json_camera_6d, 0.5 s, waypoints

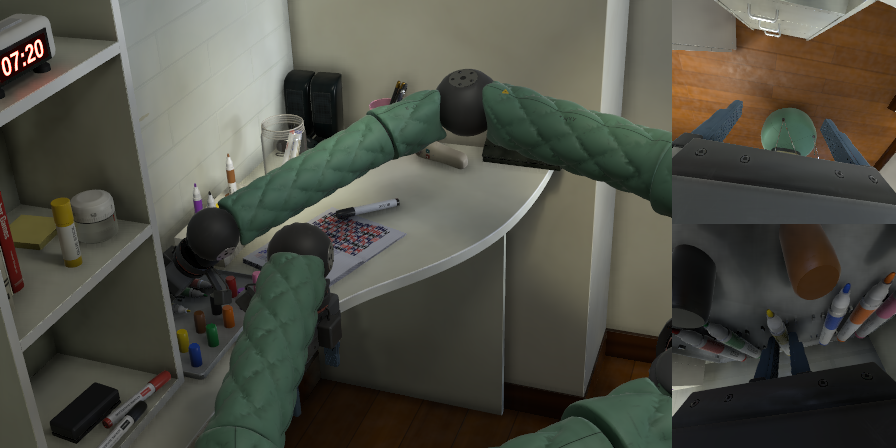R -315 138 1836, -54 58 61, -39 47 -79, 15. L -32 223 1462, 7 87 48, 44 -46 77, 110. Base. Camera 1768, -7 -87 -49
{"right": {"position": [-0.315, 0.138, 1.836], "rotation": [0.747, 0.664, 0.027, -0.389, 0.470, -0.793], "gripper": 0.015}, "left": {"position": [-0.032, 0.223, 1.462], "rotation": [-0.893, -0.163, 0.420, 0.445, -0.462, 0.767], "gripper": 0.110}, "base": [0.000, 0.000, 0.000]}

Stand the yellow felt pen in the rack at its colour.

{"right": {"position": [-0.310, 0.048, 1.810], "rotation": [0.417, 0.827, -0.376, -0.713, 0.042, -0.700], "gripper": 0.000}, "left": {"position": [-0.032, 0.223, 1.462], "rotation": [-0.893, -0.163, 0.420, 0.445, -0.462, 0.767], "gripper": 0.110}, "base": [0.000, 0.000, 0.000]}
